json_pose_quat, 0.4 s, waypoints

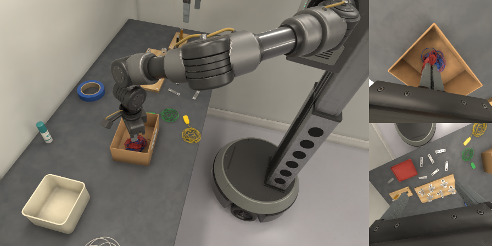R 511 89 331, 0 0 -100, 0 100 0, 110. L 533 541 77, 4 0 -100, 75 -67 3, 3. Camera 212 991 790, 20 -62 -76, -93 -37 6
{"right": {"position": [0.511, 0.089, 0.331], "rotation": [0.000, 0.000, 1.000, -0.001], "gripper": 0.110}, "left": {"position": [0.533, 0.541, 0.077], "rotation": [0.007, 0.912, 0.409, 0.017], "gripper": 0.003}}

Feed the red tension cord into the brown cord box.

{"right": {"position": [0.510, 0.088, 0.331]}, "left": {"position": [0.533, 0.541, 0.049], "rotation": [0.001, 0.912, 0.410, 0.001], "gripper": 0.043}}
